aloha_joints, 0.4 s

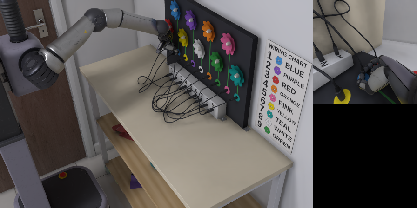R joints 118 -15 -15 58 -122 40 42, 691 -74 121, 61 -29 -74, -1 93 -37, 2, tips 16 28 90, 15 48 92, 6 38 53, -8 37 47. Torso joints 725. Base. Camera -100 -1367 1013, 36 70 -62, 87 -50 -6
[2.061, -0.255, -0.269, 1.011, -2.123, 0.695, 0.734, 0.02, 0.016, 0.028, 0.090, 0.015, 0.048, 0.092, 0.006, 0.038, 0.053, -0.008, 0.037, 0.047, 0.725, 0.000, 0.000, 0.000]

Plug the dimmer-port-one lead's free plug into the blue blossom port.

[2.034, -0.246, -0.289, 0.956, -2.133, 0.709, 0.756, 0.00, 0.017, 0.048, 0.078, 0.020, 0.030, 0.079, 0.006, 0.038, 0.053, -0.008, 0.037, 0.047, 0.725, 0.000, 0.000, 0.000]
